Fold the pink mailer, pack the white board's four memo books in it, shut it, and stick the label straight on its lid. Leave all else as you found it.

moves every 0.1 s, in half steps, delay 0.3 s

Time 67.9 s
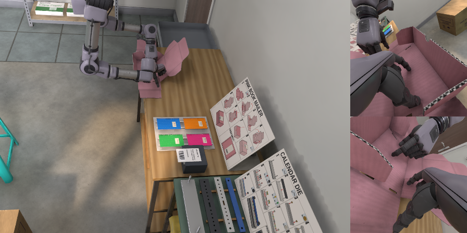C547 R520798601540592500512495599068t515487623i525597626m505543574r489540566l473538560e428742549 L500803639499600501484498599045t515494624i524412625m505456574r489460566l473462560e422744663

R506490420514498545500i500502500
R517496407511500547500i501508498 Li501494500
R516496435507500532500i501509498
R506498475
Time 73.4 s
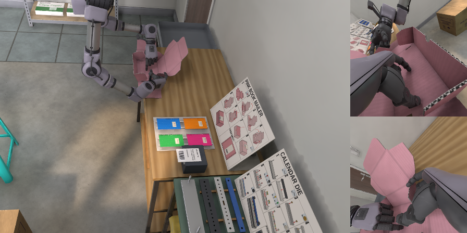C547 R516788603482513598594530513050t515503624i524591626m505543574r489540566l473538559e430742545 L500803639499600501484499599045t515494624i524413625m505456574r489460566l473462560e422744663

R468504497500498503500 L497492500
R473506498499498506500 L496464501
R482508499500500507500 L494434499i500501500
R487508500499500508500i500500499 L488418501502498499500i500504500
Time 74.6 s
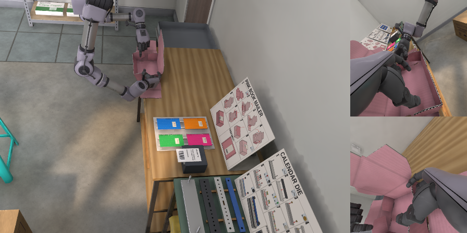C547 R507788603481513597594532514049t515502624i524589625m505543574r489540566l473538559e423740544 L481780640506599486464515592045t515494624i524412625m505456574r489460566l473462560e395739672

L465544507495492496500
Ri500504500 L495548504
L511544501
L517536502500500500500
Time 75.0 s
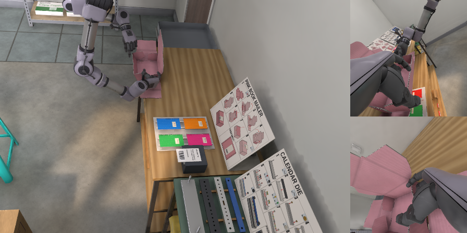C547 R507789603481513597594532514049t515502624i524589626m505543574r489540566l473538559e423740544 L467788642512597477455525586045t515494624i524412625m505456574r489460566l473462560e377730676

Ri500505499 L518522504
L521506504
L524500505
L525500503
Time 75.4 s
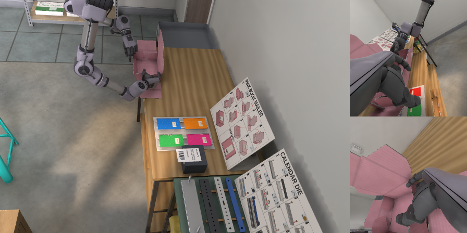C547 R507788603481513597594532513049t515502624i524589626m505543574r489540566l473538559e423740544 L470795642512597477455526585045t515494624i524412625m505456574r489460566l473462560e381733674

L528500504
L531500504
L520502503i500501501
hold
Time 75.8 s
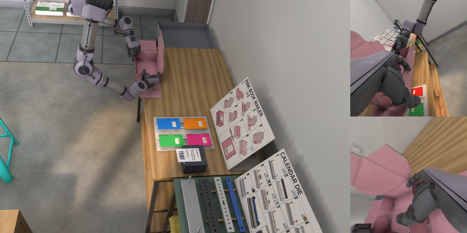C547 R507788603481513597594532514049t515503624i524590626m505543574r489540566l473538559e423740544 L475795643512597477455526585045t515494624i524412625m505456574r489460566l473462560e386735674

hold
hold
Ri500505500
hold
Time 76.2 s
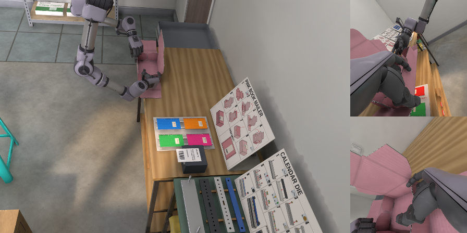C547 R507788603481513597594532514049t515503624i524590626m505543574r489540566l473538559e423740544 L478795643512597477455526585044t515494624i524413626m505456574r489460566l473462560e388736674

L503500500
Li500500499
hold
R500508500 Li500499499
Ri500504499 Li500498500
hold
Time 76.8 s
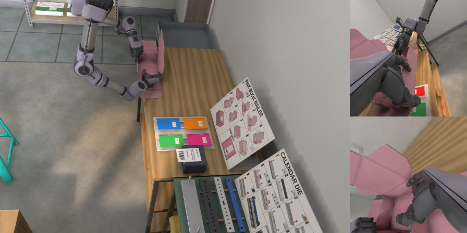C547 R507788603481513597594532514050t515503624i524591626m505543574r489540566l473538559e423740544 L478795643512597477455526585044t515494624i524414626m505456574r489460566l473462560e389736674

Ri500504499 Li500498500
L499500498
hold
L497500500
hold
L497500500
hold
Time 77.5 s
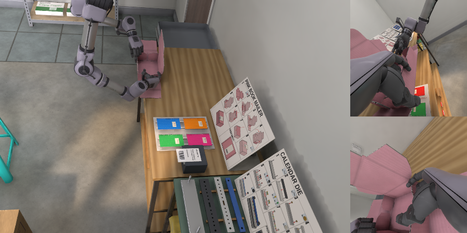C547 R507789603481513597594532514049t515503624i524590626m505543574r489540566l473538559e423740544 L478795643512597477455526585045t515494624i524412625m505456574r489460566l473462560e388736674

Li500499501
hold
R498508501500502500500i500505499
R497512500501502494500 Li500501500
R497514500501502489500
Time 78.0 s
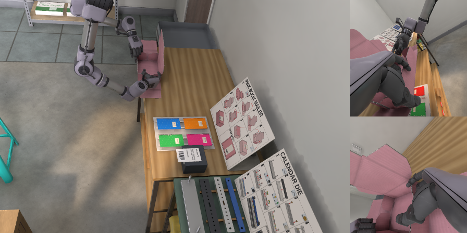C547 R507789603481513597594532514049t515503624i524590626m505543574r489540566l473538559e423740544 L478795643512597477455526585045t515494624i524412626m505456574r489460566l473462560e388736674

R497514500500502487500
R498514501500502487500 Li500501499
R498514501502502486500
R500514503502500486500
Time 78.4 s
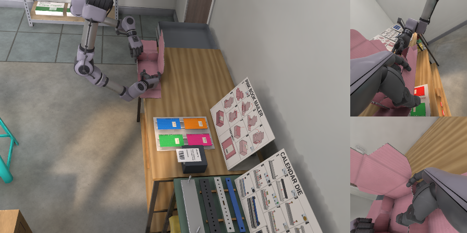C547 R507789603484513598596524513050t515503624i524590625m505543574r489540566l473538559e423740546 L478795643512597477455526585045t515494624i524412626m505456574r489460566l473462560e388736674

R500514503500500487500
R500514503501500492500 L493498508498498501500
R498512501500500497500i500501500 L479496519496498501500
Rt496500500 L465496527492498503500
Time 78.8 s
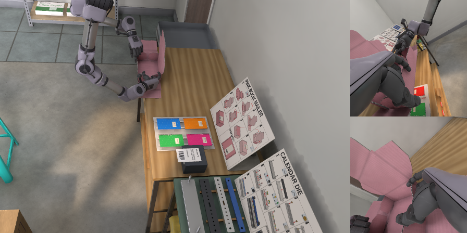C547 R507791603486514598599511512051t516502624i525592625m505543574r489540566l473538559e424741548 L478795643512597477455526585044t515494624i524413625m505456574r489460566l473462560e388736674

Rt495500500i500499500 L459498526490496507500
L461498525491494512500i500502500
Rt494499500i500498501 L468498527491492517500t500499500i500500501
Rt493499500i500498501 L476498538488490524500t500498500i500502500
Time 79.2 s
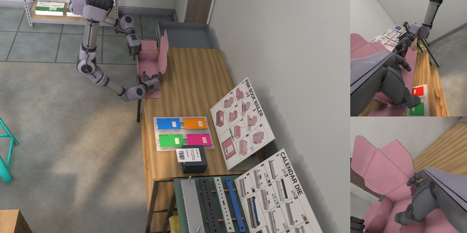C547 R508791603487513598599507512051t518503624i525594625m505543574r489540566l473538559e425741549 L474795646511596474453528584044t515494624i524413625m505456574r489460566l473462560e385734678

Ri500497501 L477498555484486532500t500498500i500505500
Rt495500500 L474498568479482539500t500490500i499513499m500500498r500500498l500500498
Rt497505500i499494500m500500499r500500499 L471500575476480541500t500499500i500501500m500500501r500501500l500500499
Rt498511500i499490500m500500497r500500497l500500498 L475504572472476539500t500498500i500499500m500500501r500500501l500500501
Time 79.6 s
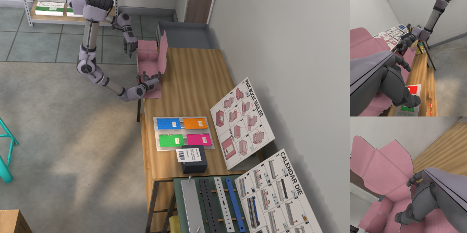C547 R508791603487513598599507512050t517503625i525592626m505543574r489540566l473538559e425741549 L466794654498594465443527577042t515493624i524415626m505456574r489460566l473462560e382730691

Rt498514500i499486500 L480506566470472533500r500500501l500500501
Rt498507500i500493500m500500497r500500497l500500498 L483508553468468527500
Rt497500500i500501500m500500497r500500497l500500498 L486510538470464520500t500498500i500504500
Rt497496500i500504500m500500497r500500497l500500498 L486514528468456514500t500499500i500501500
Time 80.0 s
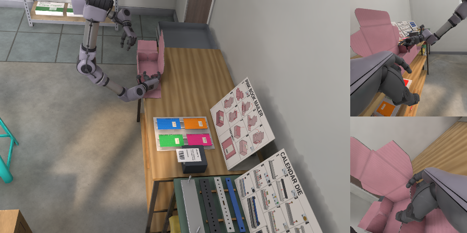C547 R508791603487514598599507512041t517508625i524585626m505543573r489540565l473538559e425741549 L461793667481584449426522564036t515489624i524419625m505456574r489460566l473462559e383727701

Rt497495499i500505500m500500497r500501497l500500498 L489518521467448510500
Rt497495499i500505500r500501499l500501498 L493522518468442507500
Ri500505500m500501500r500501501l500501500 L497524515467438503500
Rt497495500m500500502r500500502l500500501 L500524510470440500500
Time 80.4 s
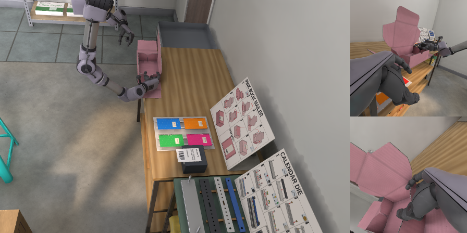C547 R507792603487514598599507512037t518511625i524582626m505544569r489540560l473538555e425741549 L458795677490562422407521530034t515488625i523421625m505456574r489460566l473462560e381726701

Rt497495500i500504500m500500503r500500502l500499502 L505522504475446497500
Rr500500502l500499502 L511518501481456495500t500499500
Rm500500502r500500502 L516512501486468495500
Rm500500502r500499502l500500501 L524506502494482495500
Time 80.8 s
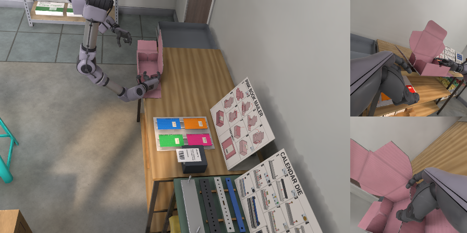C547 R508792603487514598599507512041t518509625i524585626m505544568r489541561l473539555e425741549 L459798680521544413403521487034t515488625i523420625m505456574r489460566l473462560e379728692

Rl500500501 L537498502501494494500
Rt497497499r500500501l500500501 L546490505510506493500
Rm500500501r500500501l500500501 L552486506514512489500
L545484506517514489500
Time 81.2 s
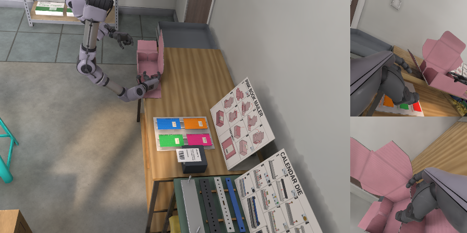C547 R508791603487514598599507512044t518507625i524587626m505544571r489541563l473538557e425741549 L463800681544533417410522461033t515487624i523420625m505456574r489460566l473462560e381731684

Ri500502499 L528486501517516492500
L519486498518520491500
L518482497521526489500
Ri500502500 L524476495526532485500
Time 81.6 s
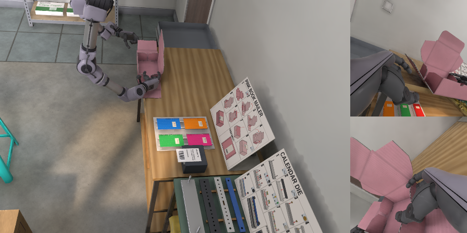C547 R508791603487514598599507512045t518506624i524587626m505544573r489540565l473538558e425741549 L474798682541538417410531470033t515487624i523420625m505456574r489460566l473462560e386734687

L524474492531538481500
L524472489530540477500
L526470488529542473500
L528468481527544467500
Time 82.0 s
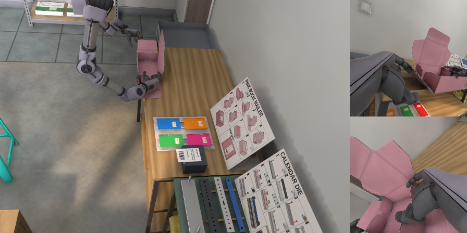C547 R508791603487513598599507512046t519506624i524588625m505544573r489540565l473538558e425741549 L479794681526551418410544499033t515487624i523420625m505456574r489460566l473462560e392734694

L531466479522546460500
L522474483516536468500
L510488493506516485500
hold
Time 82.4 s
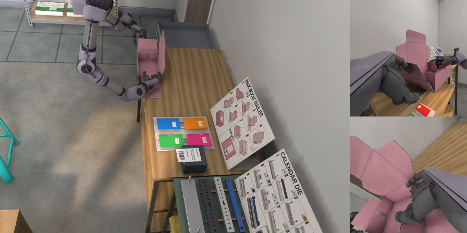C547 R508791603487513598599507512046t519506624i524589626m505544573r489540565l473538558e425741549 L484788678515563424424557532033t515487624i523421625m505456574r489460566l473462560e398734698

hold
hold
R494510499 Li500499501
R493512500
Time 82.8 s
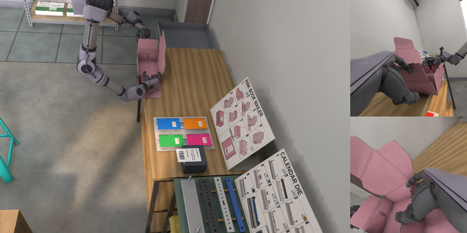C547 R508791603487513598599507512046t519505624i524589626m505544573r489540565l473538558e425741549 L487785676512566426440564548033t515487624i523421625m505456574r489460566l473462560e404736700

R492512499
R492512499
hold
hold
L510488464510516493500i500500499
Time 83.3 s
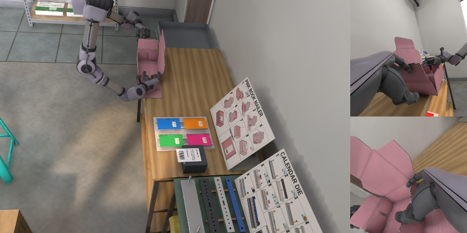C547 R507791603487513598599507512046t519506624i524589626m505544573r489540565l473538558e424741549 L487785676512566426440564547033t515487625i523420626m505456574r489460566l473462560e404736700

L522476430519532485500
L526478425522530483500
L517486437521520481500
L506494452521504479500i500498500
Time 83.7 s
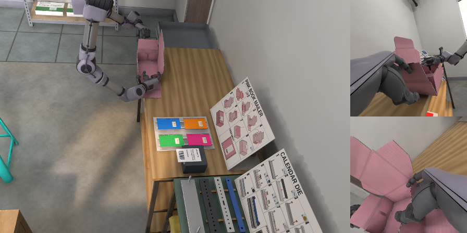C547 R507792604487513598599507512045t520506624i524589626m505544573r489540565l473538558e424741549 L488783671509569428447564555033t515487625i523421626m505456574r489460566l473462560e407737697

L501502462523494477500
R494512499 L498510471521492481500
L501516474520496487500i501496501
L503518475519504495500
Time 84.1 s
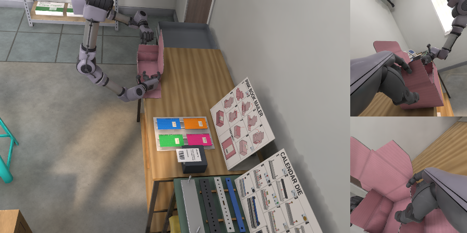C547 R507792603487513598599507512045t520506624i524588626m505544573r489540565l473538558e424741549 L492781659514579441462559571032t515487625i523422625m505456574r489460566l473462560e404739691

L507518477520510503500
L508518481523512507500i500497500
L507520482526512511500t500499500i500499500
L503522485529512511500i500501500
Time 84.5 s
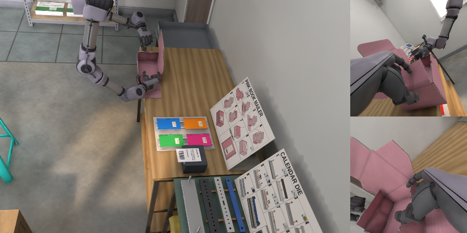C547 R507792603487513598599507512045t520506624i524589626m505544573r489540565l473538558e424741549 L493785654520586453466550580033t515487625i523420626m505456574r489460566l473462560e404740687

L503524490531508511500t500498500
L501522492533504510500i500502500
L501518492534504512500t500491499i499508499m500500498r500500498l500500499
L500514493534502512500t501481497i499518497m500500497r500500497l500500497
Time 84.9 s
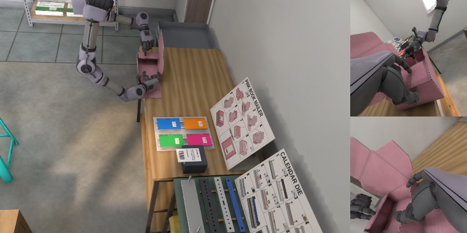C547 R507792603487513598599507512045t520506624i524588626m505544573r489540565l473538558e424741549 L494790651510595471471531591033t515486625i523420626m505456574r489460566l473462560e409741683

L499512496533498510500t501480496i498520496m500500497r500500497
L498510501532498509500t501489498i499510498m500500497r500500497l500500497
L500508500529498508500t501485497i499509498m500500497r500500497
L499508498524496509500t501485497i499510498m500500497r500500497l500500498
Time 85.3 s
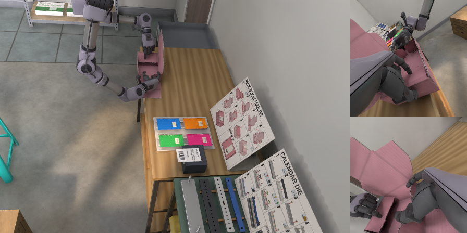C547 R507792603487513598599507512045t520506624i524588626m505544573r489540565l473538558e424741549 L495793650501600495471505596020t515478624i523429625m505456572r489460564l473462558e412743676

L499512498520496507500t501484497i499511498m500500497l500499498
L499514498514498505500t502483496i499512497m500500497r500499498
L498512497508500504500t502482495i499512496l500499498
L496510498504500502500t502480494i499511496m500499498
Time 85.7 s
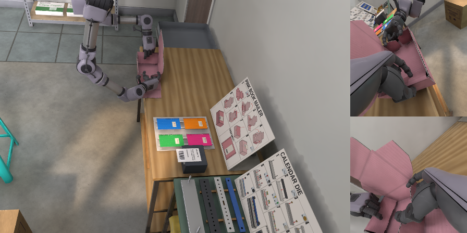C547 R507792603487513598599507512045t520506624i524588626m505544573r489540565l473538558e424741549 L494795652495599516469483594010t515472623i522436624m505456568r489460560l473462555e414743669

L496508501t503479493i499512496r500499499l500499499
L495508504t503477493i499513496
Lt503477492i499515495r500499499
L495510504t503477492i499517494
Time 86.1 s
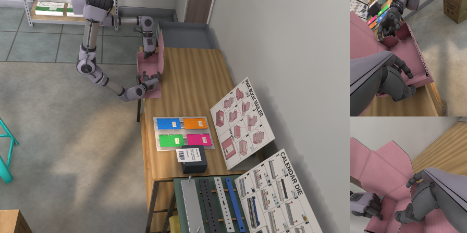C547 R507792603487513598599507512045t520506624i524588626m505544573r489540565l473538558e424741549 L494796652493597521468477592007t514470623i522440623m505456565r488459559l473461553e414743667

L495510504497500500500t503476491i498518493
Lt504475490i499519492
L496510505
L495510506497502500500t504474490i498521491m500500499r500500499l500500499
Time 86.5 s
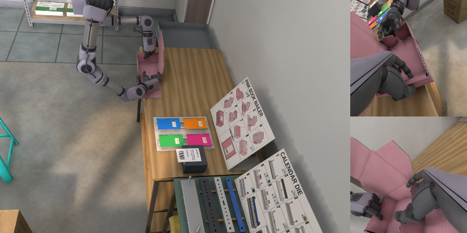C547 R507792603487513598599507512045t520506624i524588626m505544573r489540565l473538558e424741549 L494796652493598521468478592007t514469623i522439624m505455565r488458558l472460552e414743668

L496510508493502498500t504473489i498522490
L496508508489500496500
L495506506485500494500
L495506506480500493500t504474489i498523489m500500499r500499499l500499499
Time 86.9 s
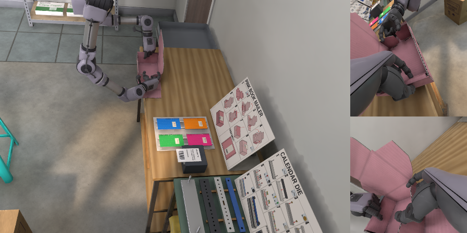C547 R507792603487513598599507512045t520506624i524588626m505544573r489540565l473538558e424741549 L494796652494598517468481593006t514468623i522439624m505455564r488458557l472460552e414743670

L496504508477502493500
L496502508474502492500
L495502506473500491500
L496502505482500493500t504478491i498525489
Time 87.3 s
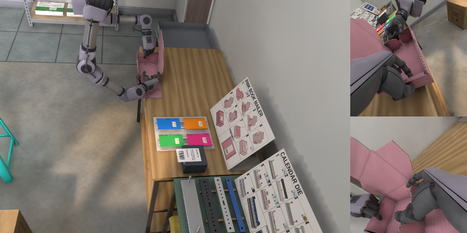C547 R507792603487513598599507512045t520506624i524588626m505544573r489540565l473538558e424741549 L494796653498600507467493594004t514466622i522439624m505455564r488458556l472460551e412743675

hold
hold
hold
hold
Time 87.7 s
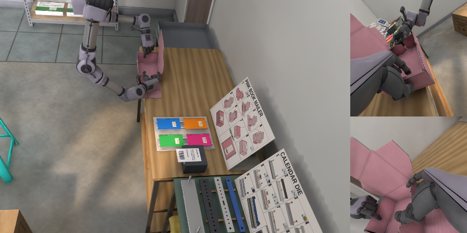C547 R507792603487513598599507512045t520506624i524588626m505544573r489540565l473538558e424741549 L494796654503600491468510594002t514463621i522438625m505455563r488457556l472460551e410742681

L497500500493500498500
L497500500485500497500
L497498502481500495500
L498496501482500493500
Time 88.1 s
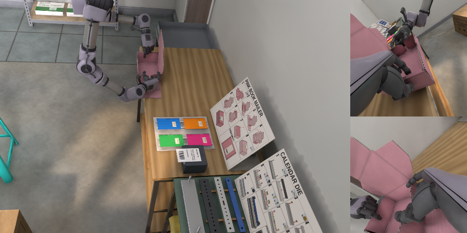C547 R507792603487513598599507512045t520506624i524588626m505544573r489540565l473538558e424741549 L494796654504599490468511594001t514463621i522439625m505455563r488457556l472460551e410742682

L499498498489500496500t503477491i498525487
hold
hold
L500500497
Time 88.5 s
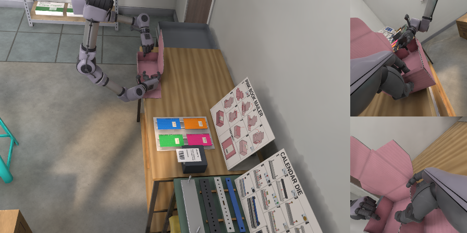C547 R507792603487513598599507512045t520506624i524588626m505544573r489540565l473538558e424741549 L494795654507597479468522592000t515461621i521444623m505455563r488457556l472460551e409741684

L500502497503500500500t503479491i498522488
L501506492523502507500t502481493i498520490
L501512489541502514500t502483493i498519490
L503516488548500516500t502484494i498518491
L501520489544500514500t502484494i498517492
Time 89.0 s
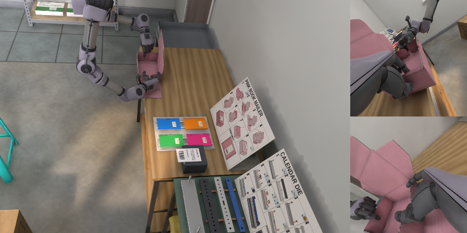C547 R507792603487513598599507512045t520506624i524588626m505544573r489540565l473538558e424741549 L494795654507597478468523592000t514460621i521443624m505455563r488457556l472460551e409741684

L500522493534500512500i499515493
L499522498522500509500t504482493
L498522501514500505500i499511496
L497522502508500504500
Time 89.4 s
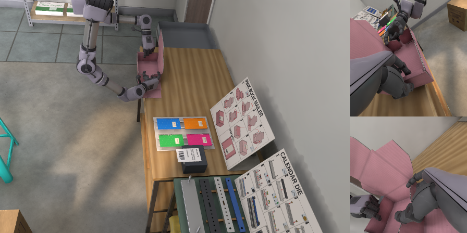C547 R507792603487513598599507512045t520506624i524588626m505544573r489540565l473538558e424741549 L494797653496599512468487594000t513464623i521447622m505455563r488457556l472460551e413743672

hold
hold
hold
L494514505499502498500t504483495i500506498
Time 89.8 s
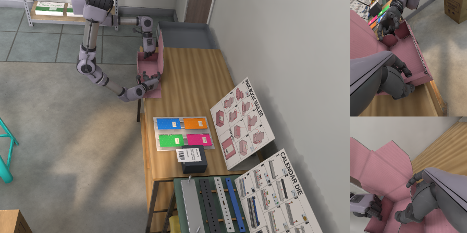C547 R507792603487513598599506512045t520506624i524588626m505544573r489540565l473538558e424741549 L494798653493598520468478592000t513466623i521449621m505455562r488457556l472460551e414743668

L494506505494502499500t503489497i500503499
L494500505492500499500t501496499i500501500
L495496504492500499500t500501500i500501500
L497490502492500496500i500501499
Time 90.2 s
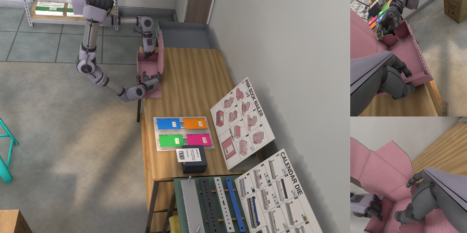C547 R507792603487513598599506512045t520506624i524588626m505544573r489540565l473538558e424741549 L494797653494598519469480593000t513466623i521448622m505455563r488457556l472460551e414743670

L497484502492500496500i500502499
L496482501490500497500i500502499
L498482501492500499500t500502500i500500499
L500490500496500498500t500505499i500497499
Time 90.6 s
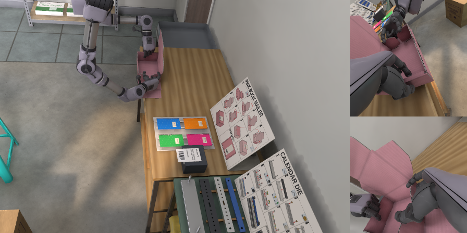C547 R507792603487513598599507512045t520506624i524588626m505544573r489540565l473538558e424741549 L494796653496599513468486594002t513467624i521445622m505455563r488457556l472460551e413743672

L500496500
Lt500503500i500497501m500500501r500501501l500500501
Lt501503501i500494503m500501505r500502505l500501504
Li501493503m500502507r500503506l501503505
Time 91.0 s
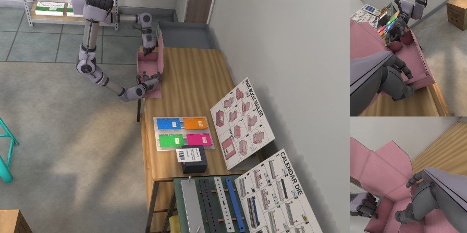C547 R507792603487513598599507512045t520506624i524588626m505544573r489540565l473538558e424741549 L494793653497600508468491594007t513471623i521444621m505455563r488457556l472460551e412743674

Lt502501501i501494502m500501507r500502506l501502506
L497502500i500496502m500500506r500501505
Li500497501r500500504l500500503
hold
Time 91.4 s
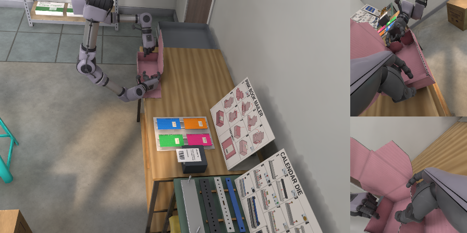C547 R507792603487513598599507512045t520506624i524588626m505544573r489540565l473538558e424741549 L494793653497600508468491594012t514474624i522437624m505457569r489460561l473462555e412743674

Lm500500501l500500501
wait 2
L504482502492496499500t500504500i500496500
L510464503485492497500t500502500i500498500
L512462503485490494500t500505500i501495500
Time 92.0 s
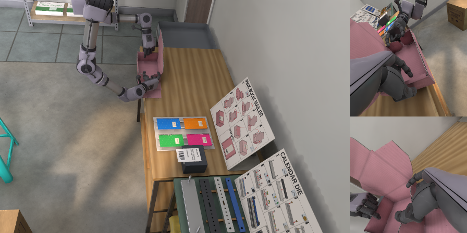C547 R507792603487513598599507512045t520506624i524588626m505544573r489540565l473538558e424741549 L494793653497600508468491594014t515474624i522433625m505457574r489460566l473462559e412743674

L510470500488492494500t500502500i500498500
L506480495490494497500t500504500i500497500
L504488492493496498500i500498500
L503494480t500502500
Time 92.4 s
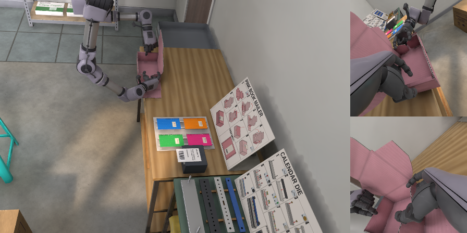C547 R507792603487513598599507512045t520506624i524588626m505544573r489540565l473538558e424741549 L496786653500600499462501593020t515478624i523429625m505457574r489460566l473462559e412742679

L503500470
L502512476
L499520488
L496524498
